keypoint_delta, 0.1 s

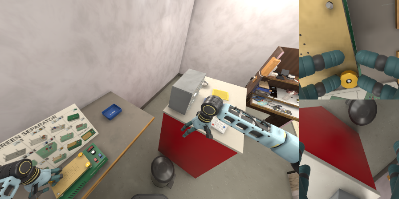R 257 521 284, 0 100 0, -100 0 0, 112, tips 19 -66 131, 19 66 131, -19 66 131, -19 -66 131. L -507 682 78, 5 100 -7, -76 0 -65, 11, tips 19 15 107, 19 -13 106, -19 -18 108, -19 18 109. Base. Head 0 43. Camera 776, 0 68 73, 100 0 0

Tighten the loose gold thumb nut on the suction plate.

R500500500t500500500i500500500m500500500r500500500 L496500499486499510491499477t500500500i500500500m500504498r500495497
